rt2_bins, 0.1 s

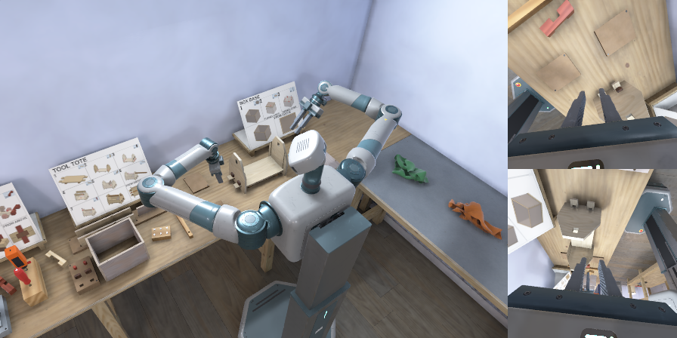R 552 -372 1182, 3 64 -76, -100 5 -1, 30. L 591 69 1035, 8 -23 -97, 90 -41 16, 34. Base. Camera -495 649 2342, 57 -41 -71, -57 -82 3

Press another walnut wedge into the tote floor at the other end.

0 128 128 128 128 128 128 195 124 149 128 133 124 117 188 128 128 128
